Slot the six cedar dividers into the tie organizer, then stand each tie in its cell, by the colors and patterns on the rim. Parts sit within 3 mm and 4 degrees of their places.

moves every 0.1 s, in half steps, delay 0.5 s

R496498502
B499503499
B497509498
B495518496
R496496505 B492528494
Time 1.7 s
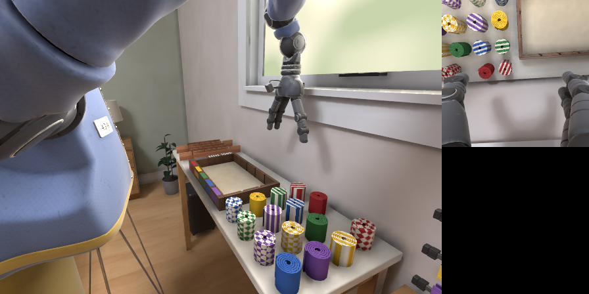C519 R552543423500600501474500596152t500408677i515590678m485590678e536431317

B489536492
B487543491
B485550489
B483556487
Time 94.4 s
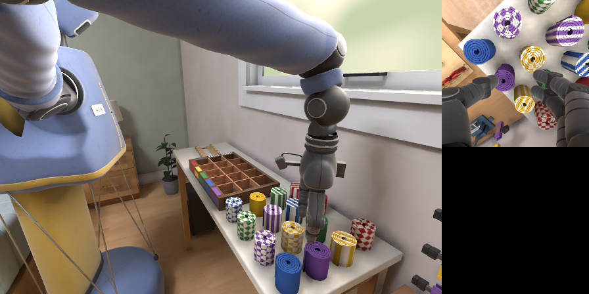C519 R548580346500600501536499593057t500460676i515539678m485539678e450467304

R498514496
R499530494e507514501
R498536496e508514503
R498528501
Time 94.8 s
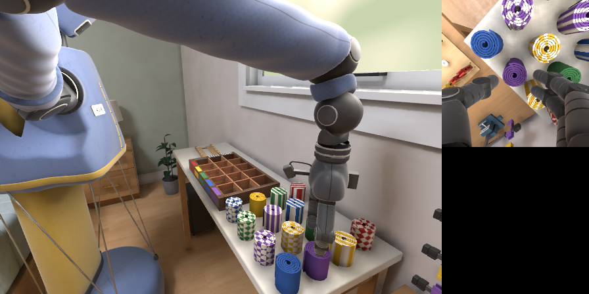C519 R549582343500600500538500592057t500460676i515539678m485539678e450468304

R496518502
R497508504
hold
R498498501
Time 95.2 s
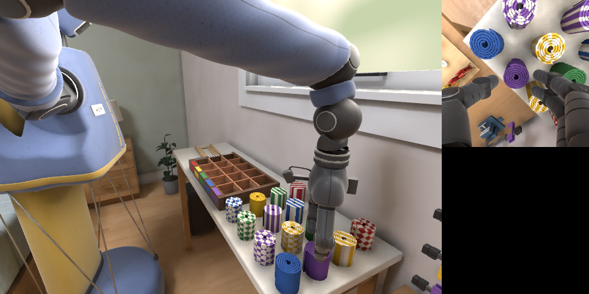C519 R549588341500600500538500592057t500460676i515539678m485539678e451470304

hold
hold
Rt500503500i500496500m500496500
Rt500504500i500495500m500495500
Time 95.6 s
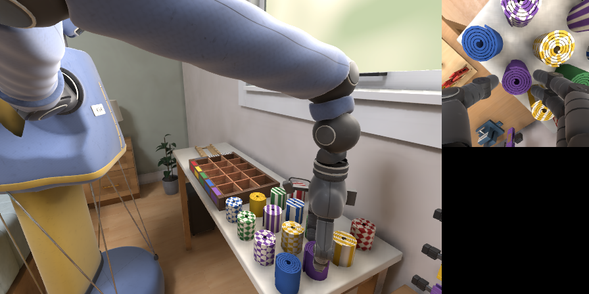C519 R549591342500600500538500592057t500460676i515539678m485539678e451471304

hold
Rt500504500i500495500m500495500
Rt500504500i500495500m500495500
Rt500499500i500499500m500495500
Rt500502500i500499500m500499500
Rt500507499i500495499m500496499
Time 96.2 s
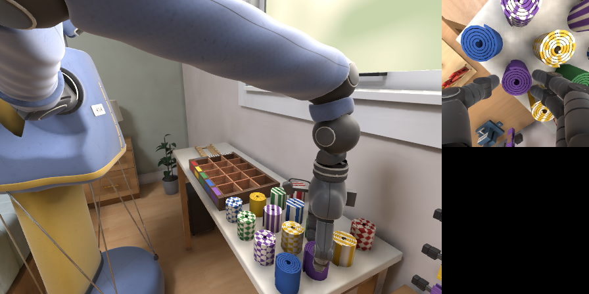C519 R549591341500600500538500592050t500463676i515536678m485535678e451471304

Rt500512497i500492498m500494498
Rt500512497i500491498m500492498
R496494502t500512497i500490498m500490498
R496478502
R498458501
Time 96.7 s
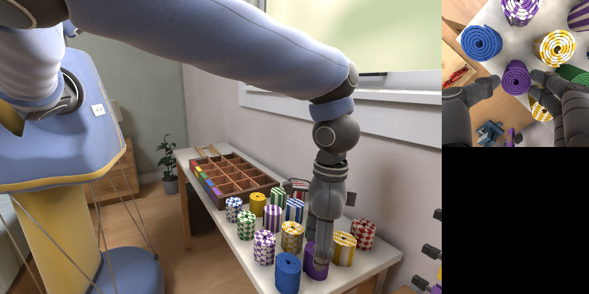C519 R549591341500600500538500592047t500464676i515533678m485532678e451471304

R499434503m500491498
R495416507e491468505
R481418530e491466505
R466434556e490472503
R453462576
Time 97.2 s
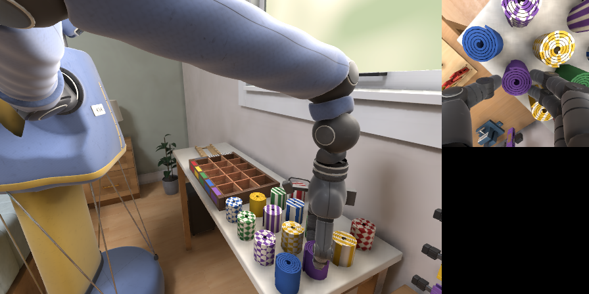C519 R549587341500600500538500592044t500466676i515532678m485532678e450470304

R445484586
R443496590
R444498592e506494508
R442498593e511492512
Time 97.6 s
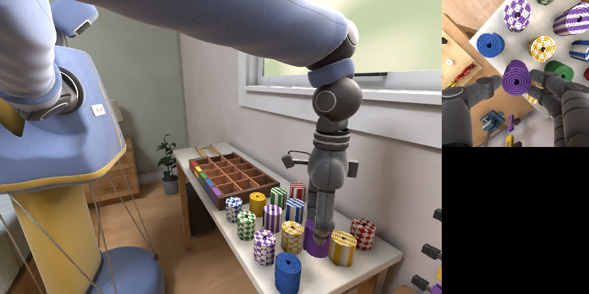C519 R545571348501600500538500592044t500466676i515532678m485532678e447463304

R442496593e514494513
R442498593e517496516
R444500592e519496520
R444498592e520492521
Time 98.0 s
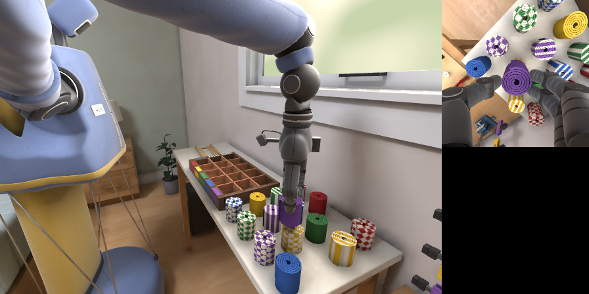C519 R533570367501600499538500592044t500466676i515532678m485532678e447461305

R444498592e525492527
R444498592e529492530
R444500592e531492534
R447504585e532496535
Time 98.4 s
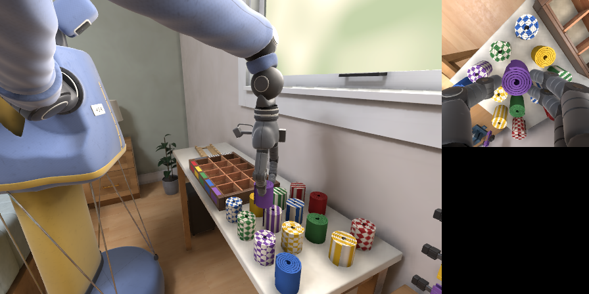C519 R522570384501600499538500592044t500466676i515532678m485532678e450458309

R451512576e532500535
R468522552
R484526526
R493518508
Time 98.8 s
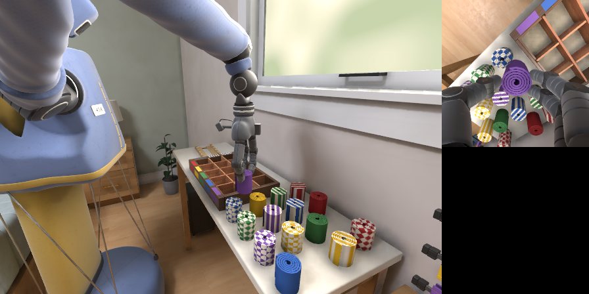C519 R510570404501600499538500592044t500466676i515532678m485532678e457455317

hold
hold
hold
R498522505
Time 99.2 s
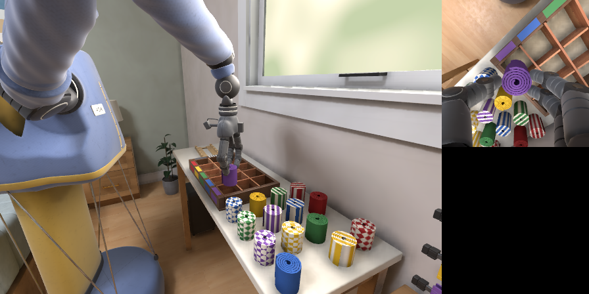C519 R502574418501600499538500592044t500466676i515532678m485532678e463455323

R500548504500498500500
R499556503e516534501
R498546501e511526499
R496530502e507522496
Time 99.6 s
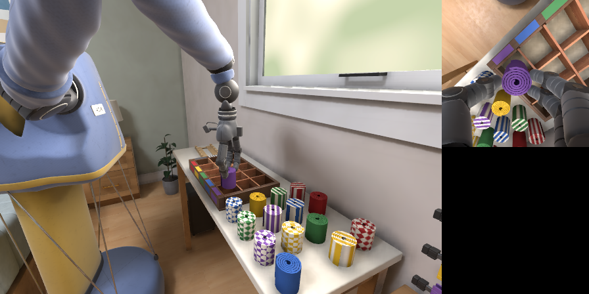C519 R502575418500600500538500592044t500466676i515532678m485532678e463456323

R498516501e503514496
R498506501
hold
hold
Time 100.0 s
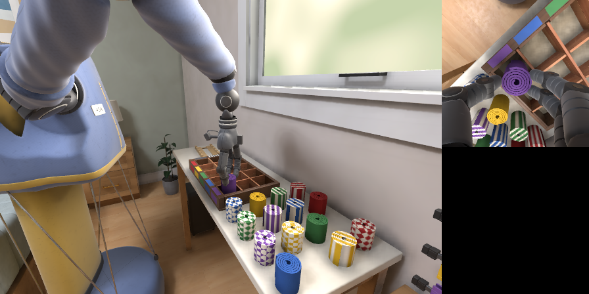C519 R502587418500600500537500593044t500466676i515532678m485532678e467462324

hold
hold
Rt500506499i500495499m500495499
Rt500499500i500499500m500499500
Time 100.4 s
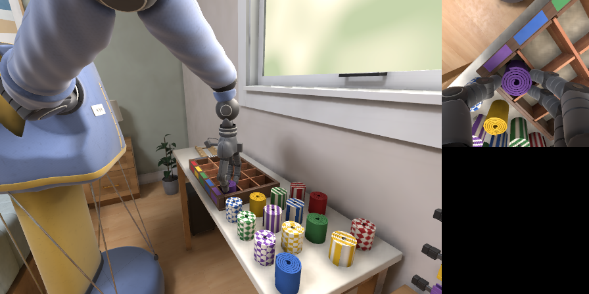C519 R502589418500600500537500593044t500466676i515532678m485532678e467463325

Rt500499500i500502500m500502500
Rt500498500i500503500m500503500
Rt500497500i500504500m500504500
Rt500495500i500505500m500506500
Rt500497500
Rm500503500
R496490502
R496476502
R505460493
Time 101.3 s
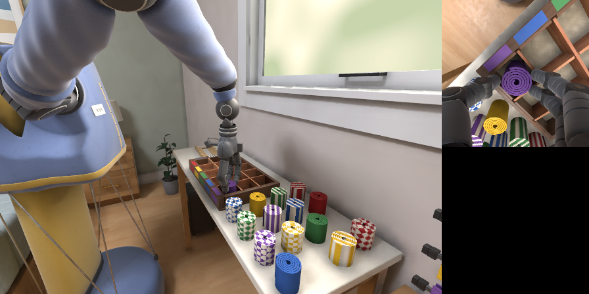C519 R502589418500600500537500593053t500461676i515537678m485536678e467463325

R517450480
R534458460e472488472
R547476442e472498467
R557490431e476510465
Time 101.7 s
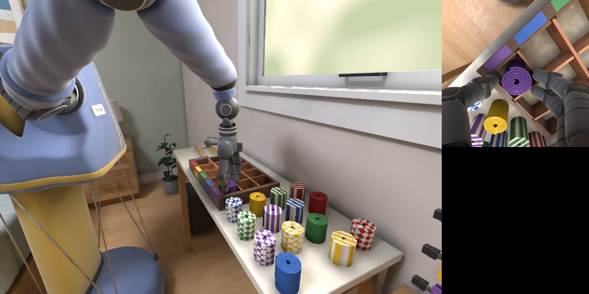C519 R502586418500600500537500593057t500460676i515539678m485539678e467462324

R559496427e479516468
R558498430499500498500e483514475
R558498430e485510479
R557498431e486508482
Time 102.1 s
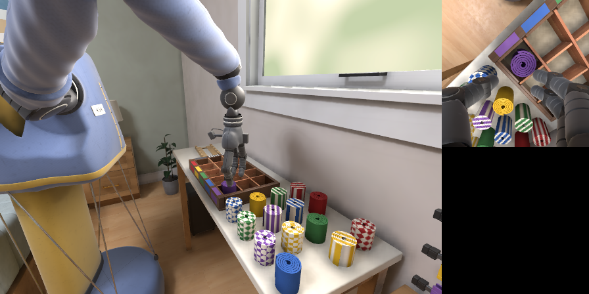C519 R511579408500600501537499593057t500460676i515539678m485539678e461459319

R552500435
R540504450
R525510469
R511512486
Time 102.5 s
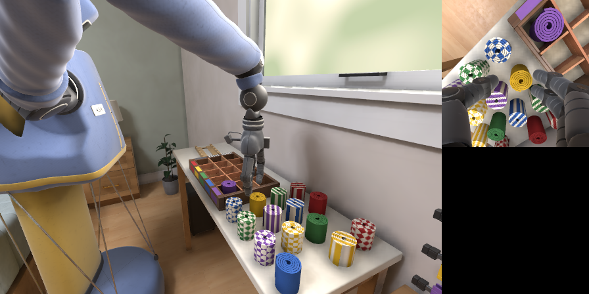C519 R523579393500600501537499593057t500460676i515539678m485539678e457462313

R503504496
R498498501
hold
hold
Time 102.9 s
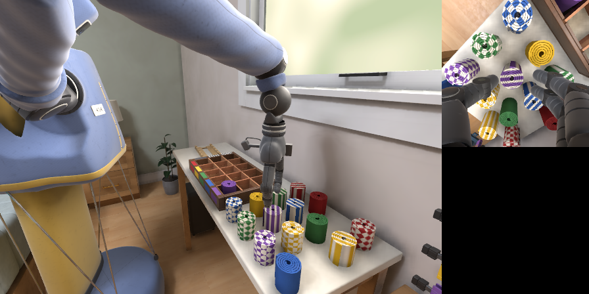C519 R532581381500600501537499593057t500460676i515539678m485539678e455464311

R499514498
R497530495
R498534496500502500500e507516501
R498530501
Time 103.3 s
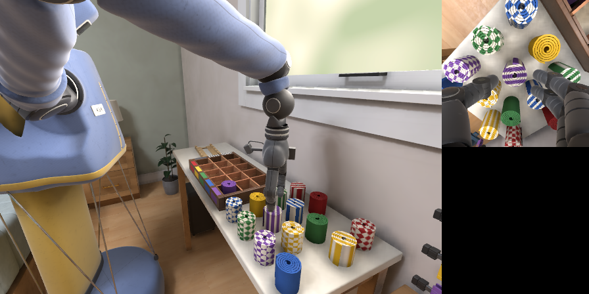C519 R533582381501600500537500593057t500460676i515539678m485539678e455464311

R497520504
R496508502
R498500501
hold
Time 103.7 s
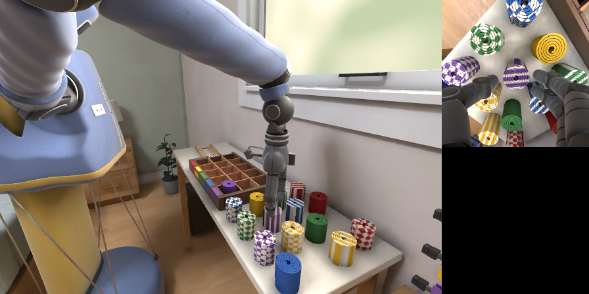C519 R533589380500600500538500592057t500460676i515539678m485539678e456467311

hold
Rt500504500i500496500m500496500
Rt500505500i500495500m500495500
Ri500495500m500495500
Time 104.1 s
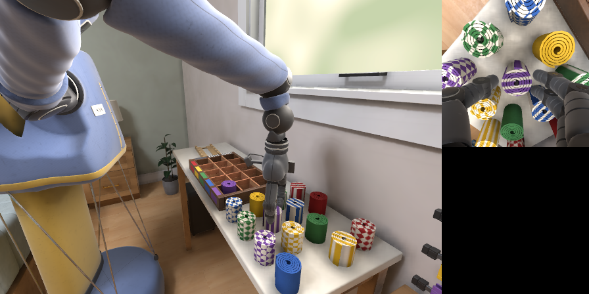C519 R533591380500600500538500592057t500460676i515539678m485539678e457468311

Rt500505500i500495500m500495500
Rt500499500i500495500m500495500
Rt500502499i500498499m500498499
Rt500507499i500496499m500496499
Rt500513497i500493498m500494498
R496494502t500513497i500492498m500492498
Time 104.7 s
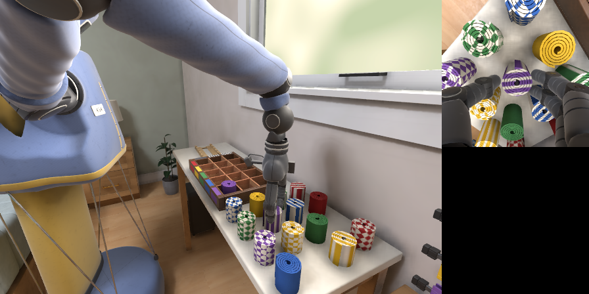C519 R533591380501600500538500592047t500464677i515534678m485534678e457468311

R496478502t500512497i500491498m500491498
R499456503i500490498m500490498
R499428503
R495412507t500512497e488464504
R486418539e500458518
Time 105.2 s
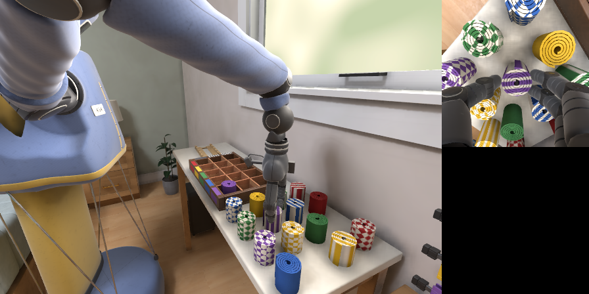C519 R533591380500600500538500592045t500466676i515533678m485533678e457468311

R475440574e516466532
R468470595e528476542
R467488602
R466496605
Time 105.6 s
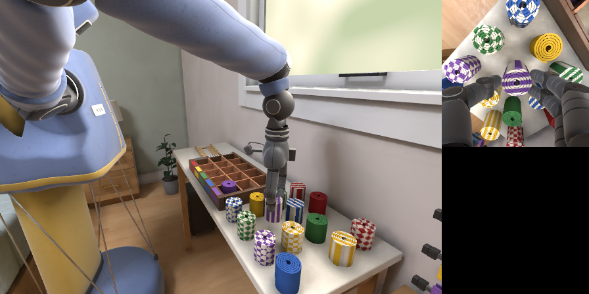C519 R532575381501600501538499592045t500466676i515533678m485533678e454462310

R464498606e541492553
R466504600e542496555
R468510591e538500552
R478522563
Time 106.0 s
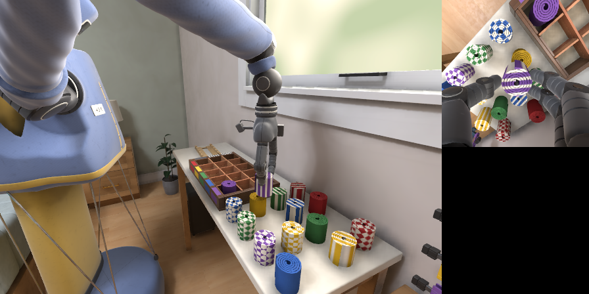C519 R527570399501600500538500592045t500466676i515533678m485533678e459456319

R489528531
R494518510
hold
hold
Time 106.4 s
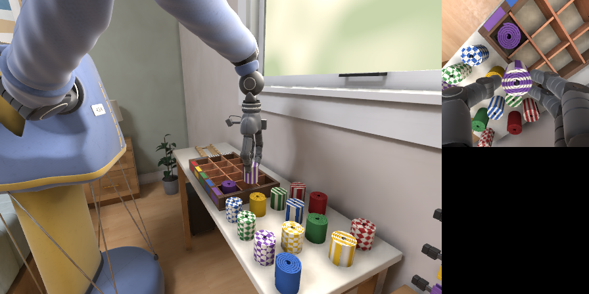C519 R520571421501600500538500592045t500466676i515533678m485533678e468453331

hold
R499524503
R499550503
R499556503
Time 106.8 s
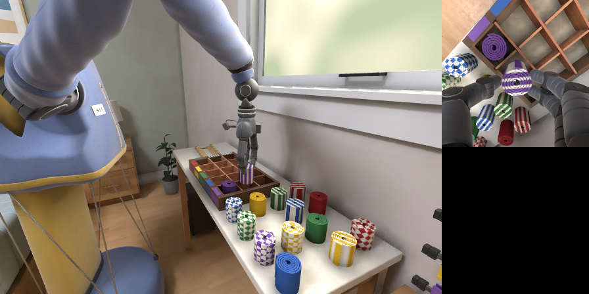C519 R518575425501600500538500592045t500466676i515533678m485533678e471456334

R499544503e513526503
R496530502e509516504
R496516502
R496506502
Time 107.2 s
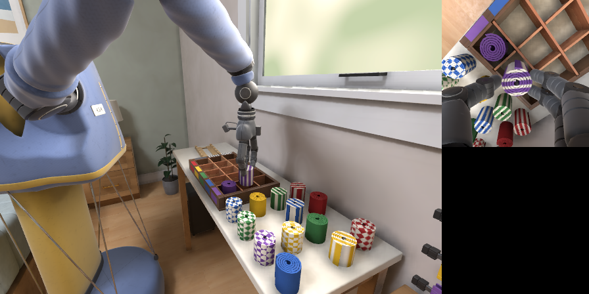C519 R519583425500600500538500592045t500466676i515533678m485533678e472459334

R498500501
hold
hold
Rt500509498i500493499m500493499
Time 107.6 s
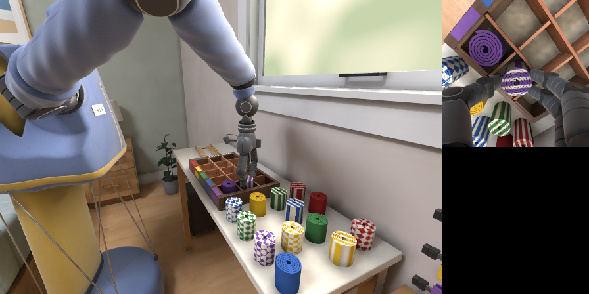C519 R519589425500600500538500592045t500466676i515533678m485533678e475463335

Rt500503500i500498500m500498500
Rt500499500i500501500m500501500
Rt500498500i500502500m500502500
Rt500497500i500503500m500503500
Rt500496500i500504500m500504500
hold
Rm500503500
R496494502
R498480501i500501500
R498462496
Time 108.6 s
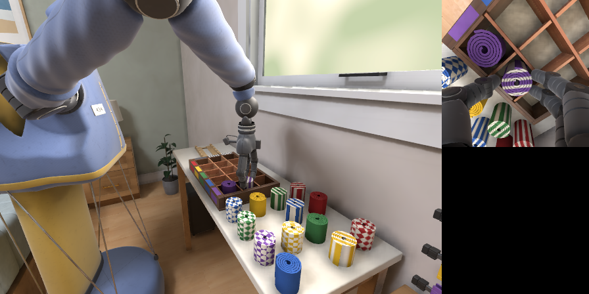C519 R519589425501600500538499592054t500461677i515537678m485537678e475463335

R502452472
R505452444
R508468419e456494444
R511488402e454504440
R512496397e452514437
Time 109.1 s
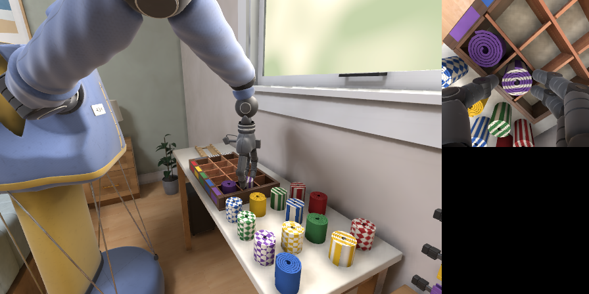C519 R519587425501600500538499592056t500460677i515538678m485539678e473461334

R511498398e453518439
R511498398497498499500e453516443
R511496398e456520449
R510496396e454520449
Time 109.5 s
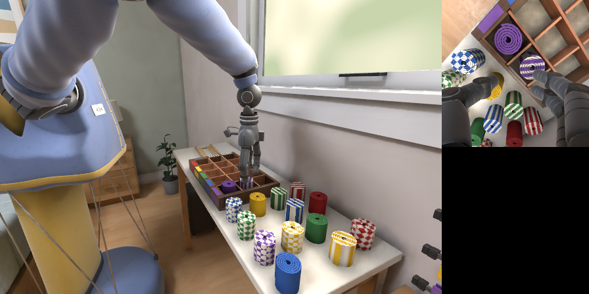C519 R521579408501600501538499592057t500460677i515539678m485539678e463460321

R512496397e456520453
R511498398e458520458
R511498398e457520459
R512496397e462520465
